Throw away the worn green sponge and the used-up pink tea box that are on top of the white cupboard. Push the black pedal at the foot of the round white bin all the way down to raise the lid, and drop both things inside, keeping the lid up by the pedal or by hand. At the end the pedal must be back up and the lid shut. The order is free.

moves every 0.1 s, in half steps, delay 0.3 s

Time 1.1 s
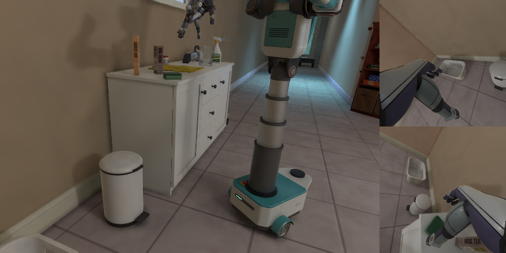C520 R502497622500600500415500447093t515490622i521603619m504605623r487605619l472601598e571389660 L511482506500600500585500553093t515510622i521397619m504395623r487394619l472398598e588452460

hold
R498514497498498501500
R495536492498498504500
R490562488495496508500
R487582480495494510500
R486594474495492510500 L501498502
R488598470494494509500
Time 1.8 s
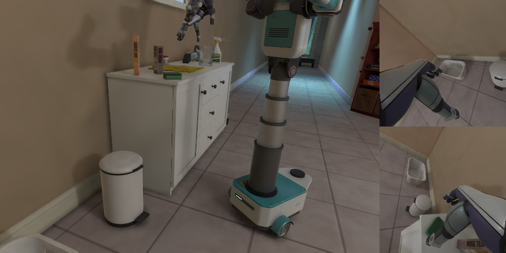C520 R501503621498600499416498446093t515490622i521603619m504605623r487605619l472601598e567392662 L511482506500600500585500553093t515510622i521397619m504395623r487394619l472398598e588453460

R489596467493494507500 L495502503501502502500
R491594463493494507500e442616527 L485508514500506504500
R492594458e447618517 L474516523502508506500
R495592451497498502500e454620510 L463522531503512508500
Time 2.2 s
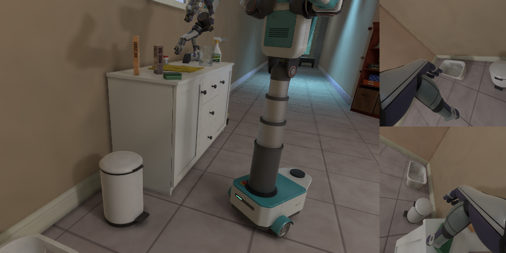C520 R498524614492599493419489442093t515490622i521603619m504605623r487605619l472601598e553414675 L511482506500600500585500553093t515510622i521397619m504395623r487394619l472398598e588453460

R499588446494498499500 L457526537504516510500
R501584442495502496500 L453526542505518511500
R502582440494504494500 L451528543507518512500
R501580438493506493500 L450528544507518512500
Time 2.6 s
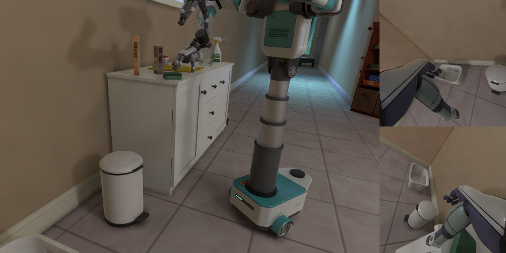C520 R496544604490599490421485440093t515490622i521603619m504605623r487605619l472602598e542440680 L504486511495600502589504546093t515510622i521397619m504395623r487394619l472398598e585455462

R498584440490506495500 L450530544506520510500
R493588448486506500500 L450530544507520512500e482522521
R488592455485508502500 L448528542507520512500e482522523
R486592459484508505500 L449528539507520512500
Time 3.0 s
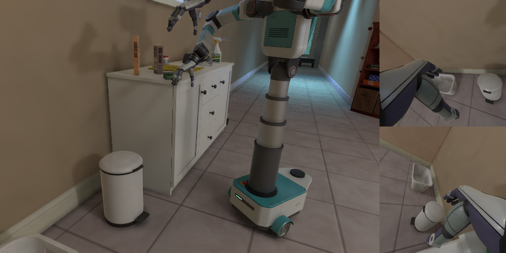C520 R496563591494599485419487443093t515490622i521603619m504605623r487605619l472602598e540471679 L493492521488599508594509534093t515510622i521397619m504395623r487394619l472398598e581461467

R483592461487510506500 L449530539507520512500
R479594463490512506500 L449530539509518511500
R478592462494514509500 L447530540509518511500
R477592460498516508500e545598417 L448530542509518511500
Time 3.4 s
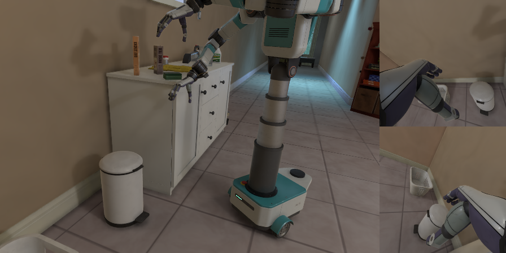C520 R493583581491596474416479450093t515490622i521603619m504605623r487605619l472602598e546498672 L481499530482597515597515519093t515510622i521397619m504395623r487394619l472398598e576467472

R474590455502522506500e535588402 L450530541507518512500
R469586451505526504500e530578386 L449530539507516512500
R471580450512528500500e520564378 L452528537507514512500
R472570449515530498500e505546374 L460526535507514512500
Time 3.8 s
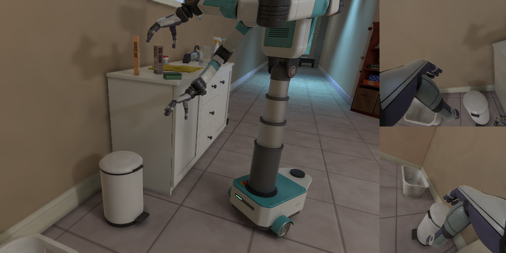C520 R488604572484595472412473460093t515490622i521603619m504605623r487605619l472602598e556521657 L470506540478594524597521507093t515510622i521397619m504395623r487394619l472398598e572474480

R476556454516528495500e495528383 L466522529506512510500e484504534
R478540462514522496500e489512400 L473518524506508506500e485490528
R484526475511516495500 L478510518503506505500e488488522
R491516482508512495500 L485508514503504505500
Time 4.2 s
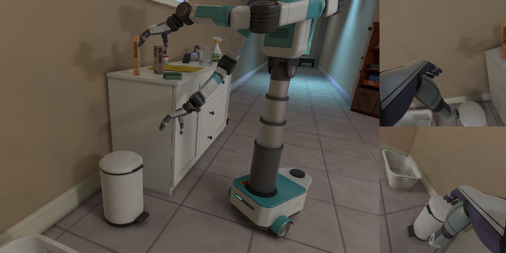C520 R482621561480597484405477478093t515490622i521603619m504605623r487605619l472602598e560535631 L459512548473591532596529497093t515510622i521397619m504395623r487394619l472398598e567478489

R495508489505508497500 L493504507
hold
hold
hold
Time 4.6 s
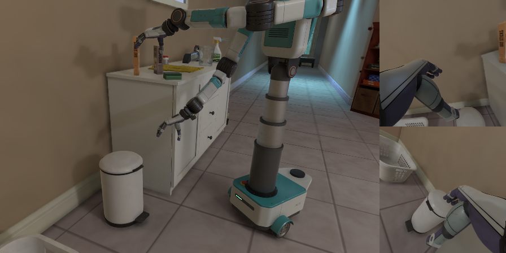C520 R479627556483598493402482487093t515490622i521603619m504605623r487605619l472602598e557537614 L455515552472589536594533494093t515510622i521397619m504395623r487394619l472398598e564477494

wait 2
R501504502 L500502500
R501510502e507512496 L500510500e501522502
R500516500e511524495 L501518502e502538503
R500522500e511532498 L501524502e501544502
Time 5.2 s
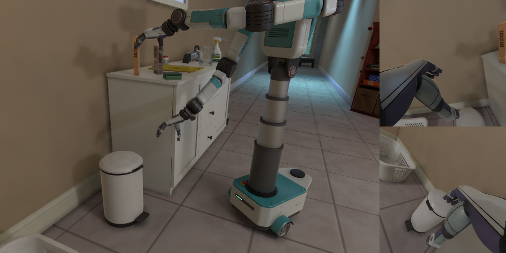C520 R479627556483598494402482488093t515490622i521603619m504605623r487605619l472602598e557537612 L455514552471589536594533494093t515510622i521397619m504395623r487394619l472398598e564477495

R500528500e508536497 L500526500e500546500
R503536501e508540497 L500534500e500552500
R502540499e508544495 L500542500e500558500
R500544500e506546491 L500546500e500560500
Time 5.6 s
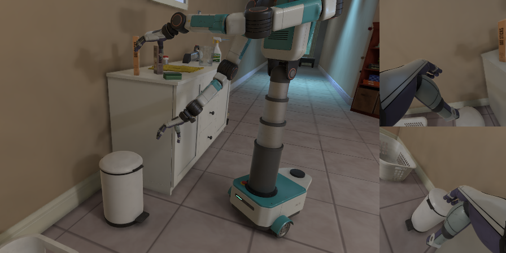C520 R479630556483598494402482488093t515490622i521603619m504605623r487605619l472602598e559541611 L455518552471589536594533494093t515510622i521397619m504395623r487394619l472398598e565484495

R500550500e506544487 L501552502e501564502
R500546500e505544492 L500546500e500558500
R500542500e505546497 L500540500e498554497
R501542502e504546500 L500540500e498554497
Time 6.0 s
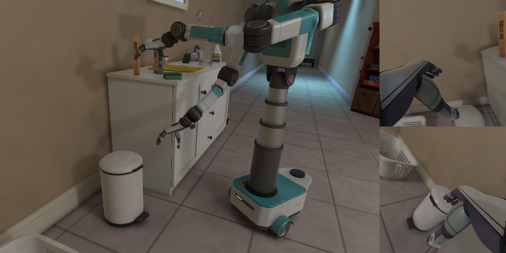C520 R479640556483598494402482488093t515490622i521603619m504605623r487605619l472602598e560550610 L455528552471589536594533494093t515510622i521397619m504395623r487394619l472398598e565496495

R503542501e504546500 L503544501e498554497
R500540500e504544500 L502542499e498554497
R502536499e506544501 L500536500e498552497
R502538499e504544500 L500538500e496550498
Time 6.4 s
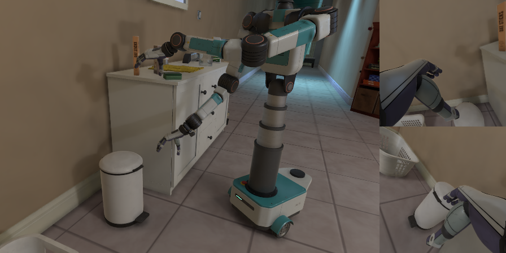C520 R479650556483598494402482488093t515490622i521603619m504605623r487605619l472602598e561560608 L455538552471589536594533494093t515510622i521397619m504395623r487394619l472398598e564509495

R501540502e504544500 L501538502e497550495
R500542500e503544498 L500542500502500499500e498552497
R500540500e504544500 L500540500e496552498
R500538500e506544501 L500538500e497552495
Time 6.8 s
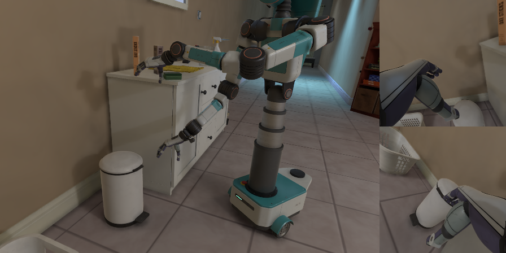C520 R479658556483598494402482488093t515490622i521603619m504605623r487605619l472602598e562570608 L455545552471589536594533494093t515510622i521397619m504395623r487394619l472398598e564520494

R501540502502500499500e504546500 L502540499e497554495
R501540502e504546500 L500542500e497554495
R500540500e506546501 L500540500e495552496
R503542501e506546498 L501540502e495554496
